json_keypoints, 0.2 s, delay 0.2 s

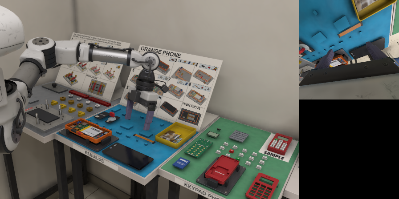R 702 -68 76, -25 4 -97, -25 -97 3, 101. Base. Camera -25 -634 550, 75 53 -39, 59 -81 3
{"arm": {"points": [732.5, -73.1, 192.5, 717.4, -9.7, 74.9, 686.9, -127.2, 78.1]}, "base": [0.0, 0.0, 0.000]}

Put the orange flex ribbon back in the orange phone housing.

{"arm": {"points": [753.2, -85.3, 165.1, 723.2, -26.0, 48.2, 721.4, -147.4, 50.1]}}
